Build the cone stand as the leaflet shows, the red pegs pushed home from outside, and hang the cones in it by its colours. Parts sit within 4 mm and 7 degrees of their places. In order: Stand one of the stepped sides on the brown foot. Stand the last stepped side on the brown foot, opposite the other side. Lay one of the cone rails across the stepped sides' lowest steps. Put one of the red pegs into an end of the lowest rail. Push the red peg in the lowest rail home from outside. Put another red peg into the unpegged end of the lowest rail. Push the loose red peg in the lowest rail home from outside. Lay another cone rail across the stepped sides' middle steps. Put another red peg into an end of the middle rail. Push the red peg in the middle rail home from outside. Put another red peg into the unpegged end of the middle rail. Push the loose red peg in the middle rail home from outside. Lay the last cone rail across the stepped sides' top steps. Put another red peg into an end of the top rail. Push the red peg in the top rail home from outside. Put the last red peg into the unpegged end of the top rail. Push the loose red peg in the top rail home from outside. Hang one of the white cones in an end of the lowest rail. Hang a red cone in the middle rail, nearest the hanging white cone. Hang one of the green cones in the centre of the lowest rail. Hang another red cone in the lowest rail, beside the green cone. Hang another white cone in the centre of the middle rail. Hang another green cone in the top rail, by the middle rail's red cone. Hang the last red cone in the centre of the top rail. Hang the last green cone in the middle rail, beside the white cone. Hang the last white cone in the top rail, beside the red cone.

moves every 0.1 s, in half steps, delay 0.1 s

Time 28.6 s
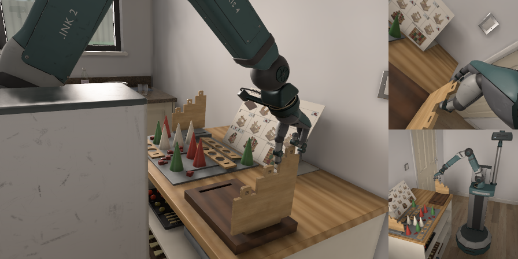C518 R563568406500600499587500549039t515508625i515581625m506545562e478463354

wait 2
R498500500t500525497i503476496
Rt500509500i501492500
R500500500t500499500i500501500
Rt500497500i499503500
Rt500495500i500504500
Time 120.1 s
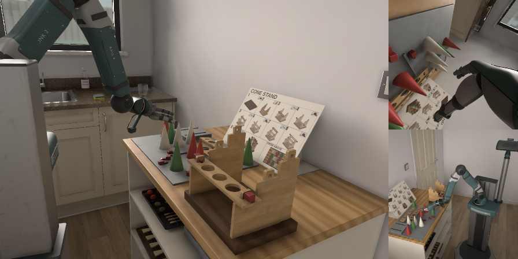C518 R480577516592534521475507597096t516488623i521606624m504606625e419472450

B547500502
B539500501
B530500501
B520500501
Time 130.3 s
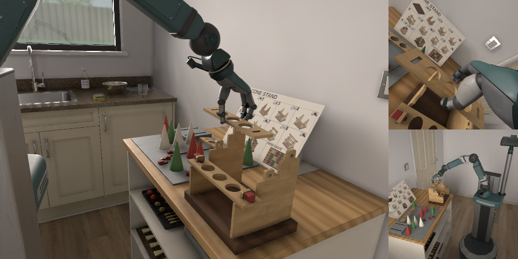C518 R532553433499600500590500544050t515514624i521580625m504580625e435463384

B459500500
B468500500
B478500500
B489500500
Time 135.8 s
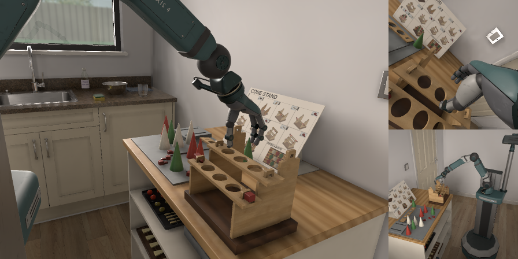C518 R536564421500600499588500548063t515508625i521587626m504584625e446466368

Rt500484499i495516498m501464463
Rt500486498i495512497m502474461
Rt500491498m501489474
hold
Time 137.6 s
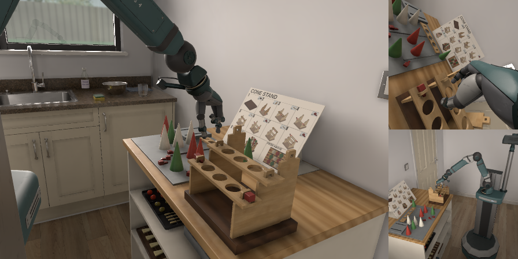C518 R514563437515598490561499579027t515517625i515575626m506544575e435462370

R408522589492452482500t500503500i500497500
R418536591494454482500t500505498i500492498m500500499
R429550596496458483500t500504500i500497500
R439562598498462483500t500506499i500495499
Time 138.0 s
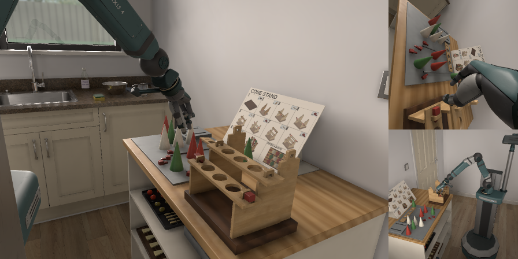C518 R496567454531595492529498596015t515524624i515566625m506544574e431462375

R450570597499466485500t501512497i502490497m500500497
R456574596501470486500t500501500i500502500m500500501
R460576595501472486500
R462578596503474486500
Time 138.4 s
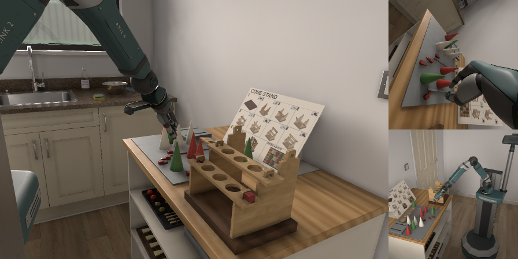C518 R486580473543590500504498600002t516533623i516558624m506543572e433470390

R462578596503476486500
R463578592503476486500
R464574588505478487500
R469564575505482489500
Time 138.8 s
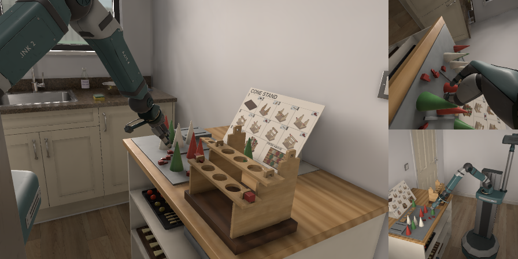C518 R479596493551586509485498599010t515529624i516565625m506544575e435484406

R479544553504488493500
R486526532503492495500
hold
hold
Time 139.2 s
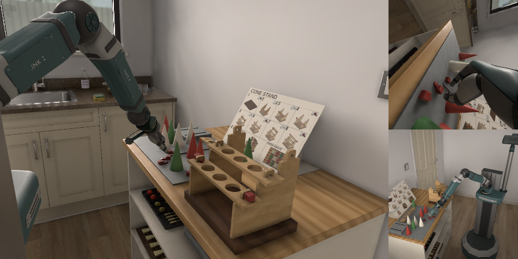C518 R475606505555582516476497597010t515529624i516565625m506544575e435495415

hold
R504510501500502502500
R508522502
R510528502
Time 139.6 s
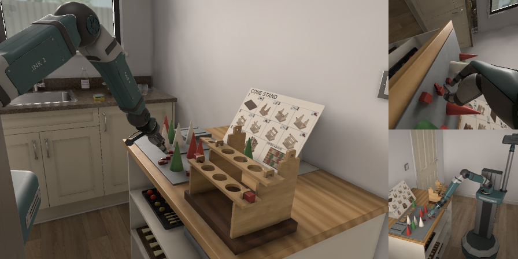C518 R475608505554582516476497597010t515529624i516565625m506544575e435496416

R509528504502502500500
R508526502
R508520502500502500500t500504500i500496500
hold
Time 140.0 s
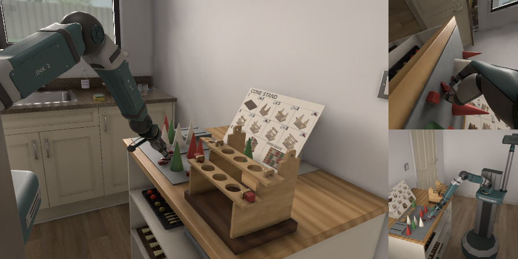C518 R477613506554582516477496597010t515529624i516565625m506544575e436501418

Rt500504500i500496500
Rt500499500i500499500
R500500500t500503499i500496499m500500499
Rt500505499i500495499m500500497
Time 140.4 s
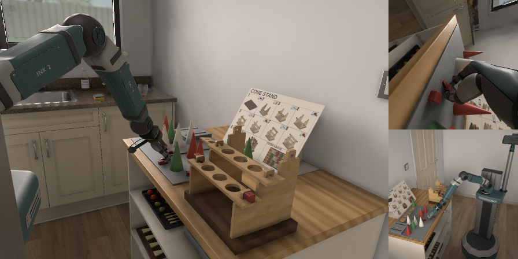C518 R477614506554582516477496597007t515531624i515562626m506544575e437502418

R500500500500502502500
R500498500498506508500t500505499i501495499m500500497
R502498500498514516500t501506499m500500497
R505498503497528530500m500500497
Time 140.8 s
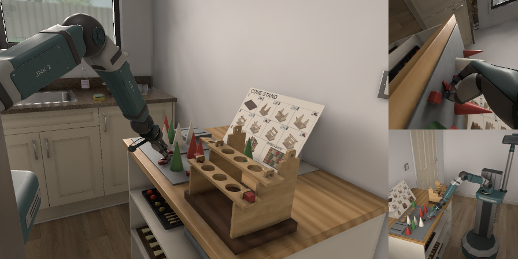C518 R477614506552585514480496598005t515532624i515561626m507544571e437502418

R507496506497540545500m500500497
R509496504500550549500
R510498502504556550500m500500498
R508498500509558547500
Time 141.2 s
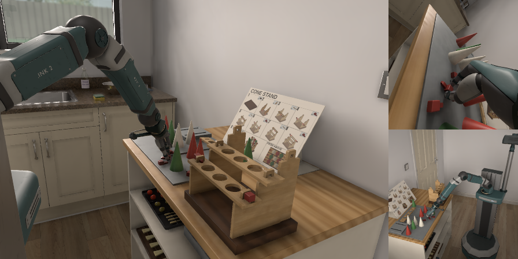C518 R478614506525597501512495599005t515533625i516561626m507544568e439503418

R509498498514558545500
R505500497514546534500
R502500499509530521500
R500500500501504502500
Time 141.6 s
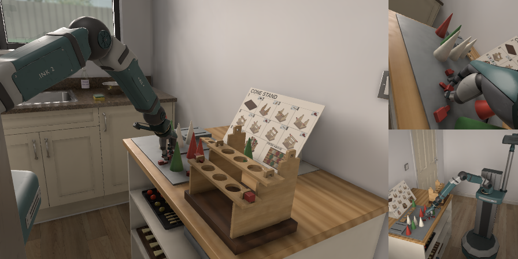C518 R478614506497600506549496587005t515533625i516561626m507544567e441503417

R500500502495484488500
R496500501490462473500
R493502502487448462500
R491502502489442454500
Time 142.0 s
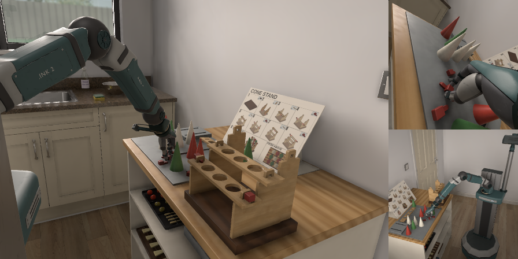C518 R478614506505600503538496592005t515533625i516561626m507544567e440503417

R490502500490444454500
R492500498496458464500
R497502497500474475500
R498502500501488488500
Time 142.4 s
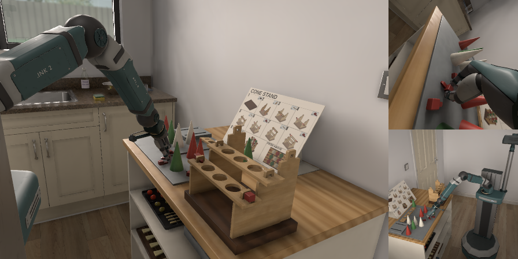C518 R478614506536593505498496600005t516533625i516562626m507544567e438502418

R498498500
R499484498
R500468492
R499448471500502500500
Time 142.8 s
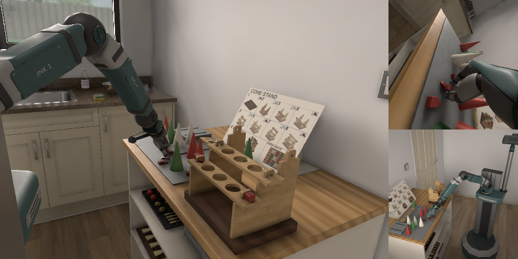C518 R478613506539592506494496600005t516533625i516561626m507544567e438501417

R497436444500504502500
R497426421500506502500
R498422407498508501500
R508424401498510501500
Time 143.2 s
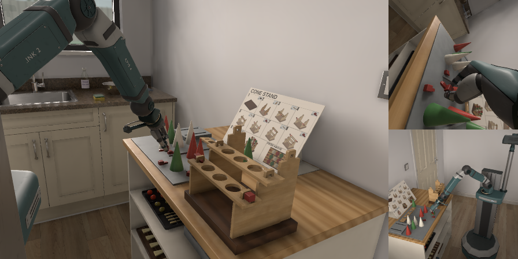C518 R477598493539592505498496600005t516533625i516561626m507544567e436488409

R519430398500512502500
R534440393500516502500
R545448392500520502500
R557456392499522504500
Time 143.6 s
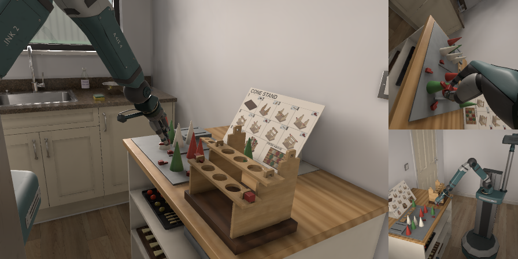C518 R481584472539592502507495600005t516533625i516561626m507544567e433472393

R567462395497526503500
R572468396497526503500
R577470395500528502500
R577470395500528502500
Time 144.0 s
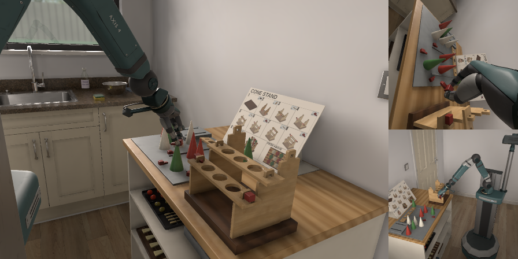C518 R494576450536593494525496597005t516533625i516561626m507544567e432464379

R577470393500530502500
R577472393500530502500
R579470396500530502500
R574472399500528502500
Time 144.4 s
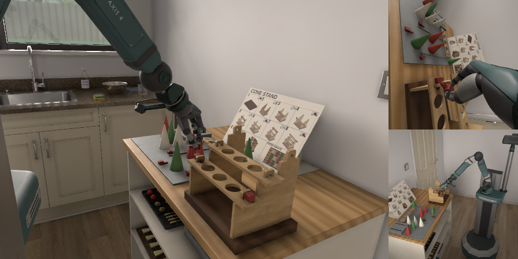C518 R508570429533594488545496589005t516533625i516561626m507544567e432460369

R568474405500526500500
R553480426500520500500
R537486451500514500500
R519494474
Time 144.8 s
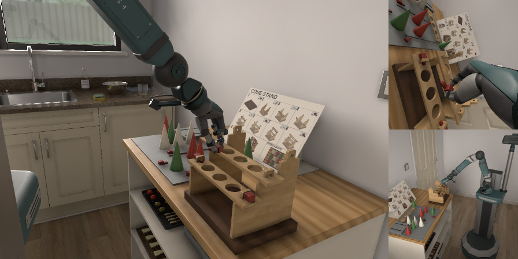C518 R520565413530594483558496581005t516533625i516561626m507544567e432459362

hold
R503500495
hold
hold
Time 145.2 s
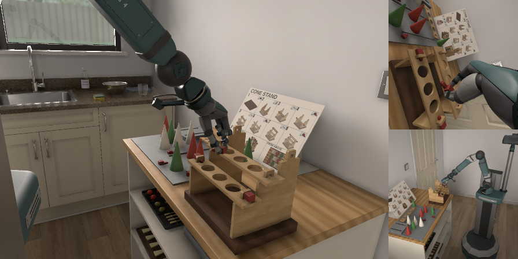C518 R522565411530594482560496580005t516533625i516561626m507544567e433459362

hold
B504500501
B517500506
B533500512
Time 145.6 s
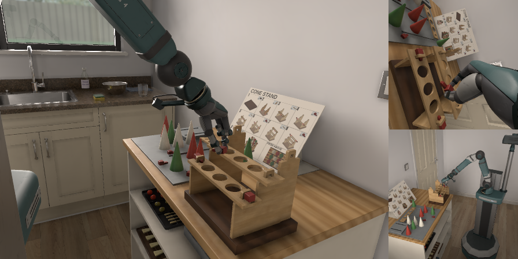C518 R521565412530594482560496580005t516533625i516561626m507544567e432459362

B544501516
B546501517
B538501513
B523500507
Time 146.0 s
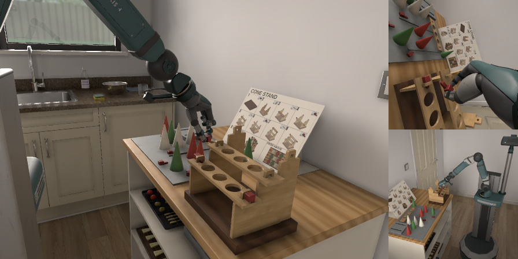C518 R511565434531594483556496583005t516533625i516561626m507544567e426459378

hold
hold
hold
hold
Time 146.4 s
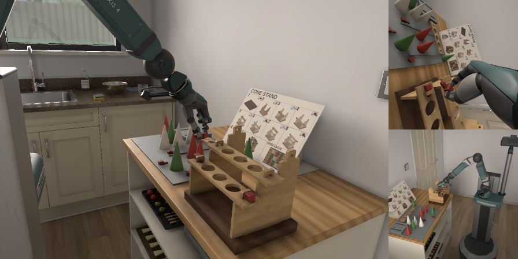C518 R510565437531594484556496583005t516533625i516561626m507544567e423459384

hold
hold
hold
R511500488500504500500t500509497i501491497m500500499
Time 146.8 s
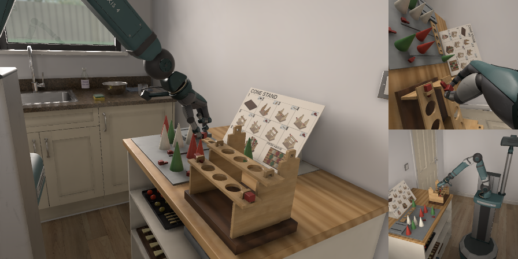C518 R510565438531594484555496583005t516533625i516561626m507544567e423459384

R525500473500508500500t501513496i502487496m500501498
R550500446500516500500m500501498
R570500422501524502500t501513496i502487496m500501498
R582500409501528502500m500500498
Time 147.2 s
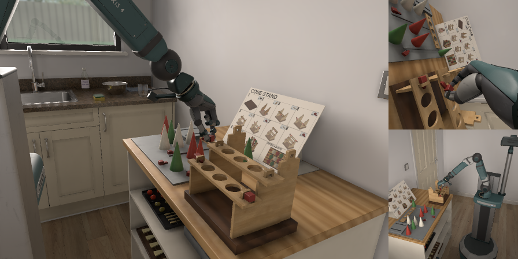C518 R517565430529594482562496578005t515533624i516561625m507545565e426459383

R588500402501528502500
R590500400502528500500
R591500397500526500500
R589500396500526500500
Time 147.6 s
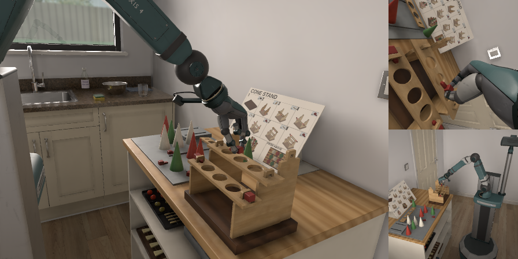C518 R535565410523595478577496564005t515533624i516561625m507545563e434462380

R586500399502524500500
R574504415502520500500
R557512434500514500500
R533522459500508500500
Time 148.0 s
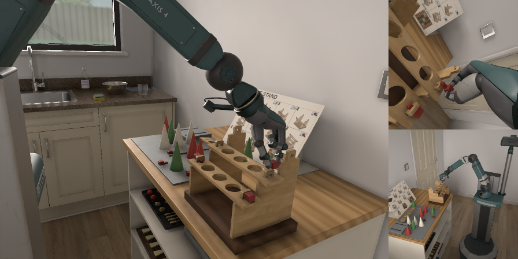C518 R551566392518595475586497551005t515533624i516561625m507545563e444467376

R513526479
R504518493500502498500
hold
hold
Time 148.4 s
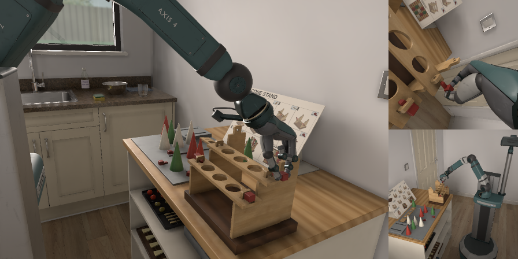C518 R554570388517595475588496548005t515533624i516561625m507545563e449470375

hold
hold
R500508502
R497516503
R496516507501500502500
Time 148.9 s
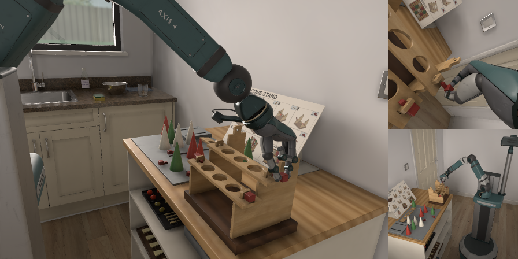C518 R554571388518595475588496548005t515533624i516561625m507545563e449471375

R496508509
R495504511502500500500
R493502513502500500500
R492500515502500500500
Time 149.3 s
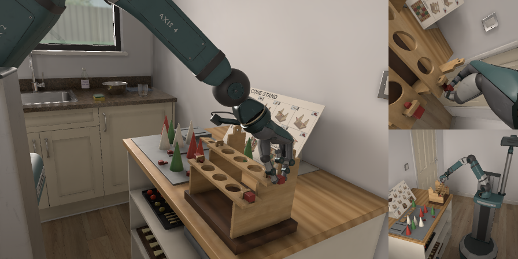C518 R553573390517596476588497548005t515533624i516561625m507545563e450471375

R492500515502500500500
R492500517502500500500
R492500515501500502500
R493500511501500502500
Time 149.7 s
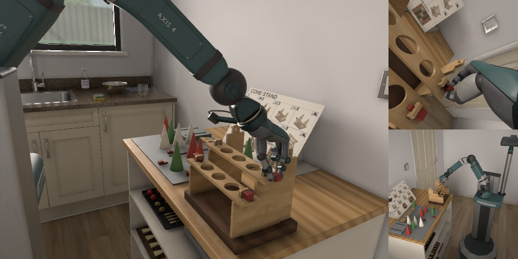C518 R552573393516596478588496548004t514533624i515561626m507545563e449471376

R497500505
R501500494500500500500
R505502487498500500500t505513496m500500499
R507500489
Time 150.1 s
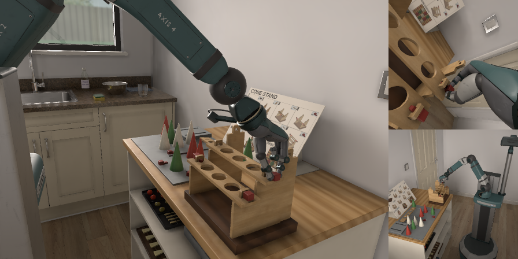C518 R551573393516596477588497548004t514533624i516561626m507545563e449471376

R503500495
hold
hold
hold
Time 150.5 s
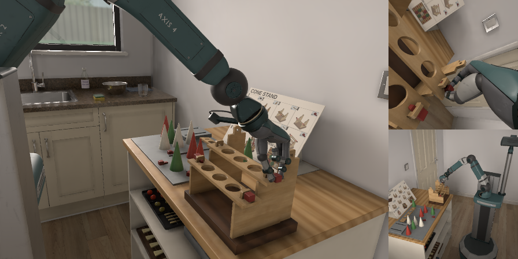C518 R552573392516596477588497548004t515533624i516561626m507545562e449471376

hold
hold
R500498498
hold
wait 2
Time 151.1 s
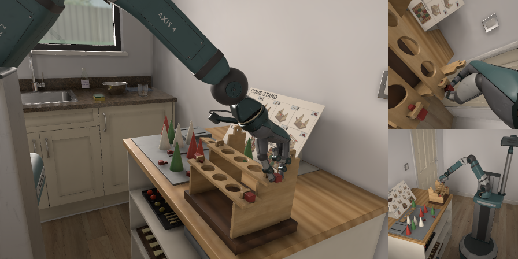C518 R552573392516596477588497548004t515533624i516561626m507545562e449471376

Rt501507498i501493498
Rt499500500i500499500
Rt500498500i500502500
Rt501497500i500503500
Rt501498500
Rt500499500
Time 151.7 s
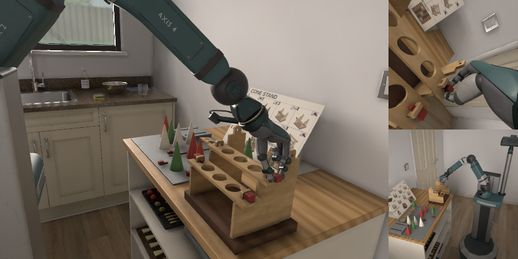C518 R552573392516596477588497548009t515530624i516563626m507545562e449471376

R500492500m500499505
R500476500m500498507
R500468498507510504500t500489500i500511500m500499505
R502472499518524511500t500485500i500514500
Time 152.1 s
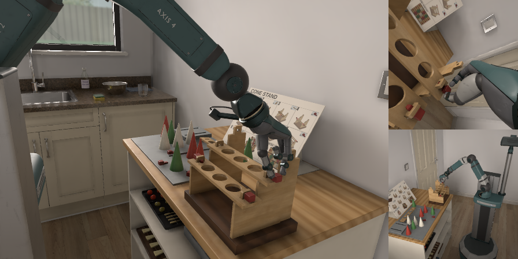C518 R552570392515596477588497547010t515529624i516565626m507543568e448470376

R503482497531542516500i499512500m499500502
R503490495541558518500m499500505
R502496492548568514500
R500500490550572508500m500501503
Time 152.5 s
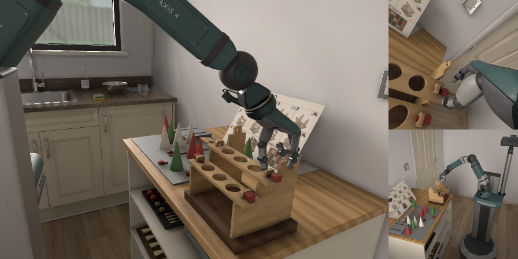C518 R552567392500600499599500514030t515515624i515579626m506543572e448470375

R496502491551572502500
R494502492552570496500m500500501
R491502494554568488500
R489504493556564481500
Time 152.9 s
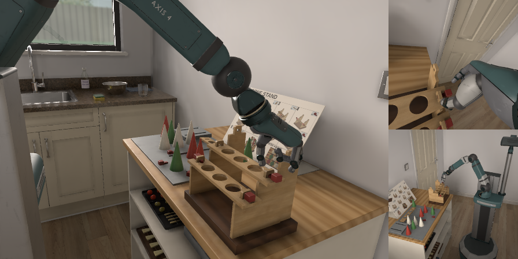C518 R552567392509593535593505464031t515515624i515579626m506543574e447469373

R489506493558558473500
R489508495559552467500
R488510497558542463500
R490510500555532462500
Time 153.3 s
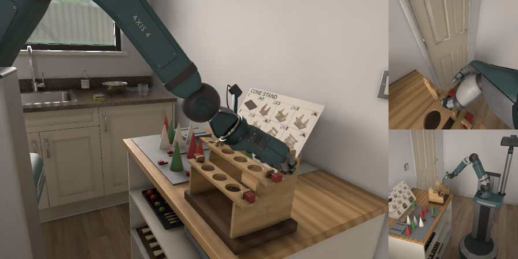C518 R551567392545566560574511433031t515515624i515579626m506543574e444467372

R492508500545522466500
R496506501531514475500
R498502501518506486500
R500500500508502494500
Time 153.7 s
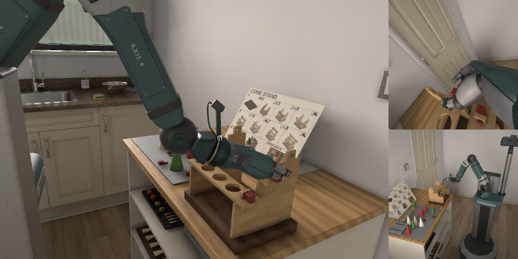C518 R550568392565536567566516427031t515515624i515579626m506543574e450471373

hold
hold
hold
R500510502498500500500t500501500i500499500
R500520502496498499500
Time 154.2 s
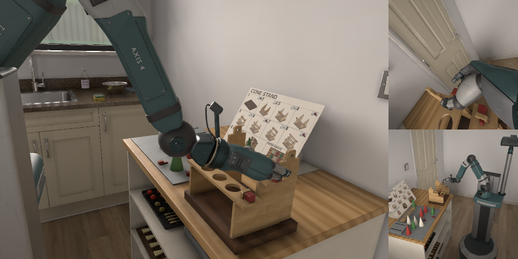C518 R550567392566534567566516427031t515515624i515579626m506543574e451472373

R501526502
R501526502
R500524502500500498500
R500518500
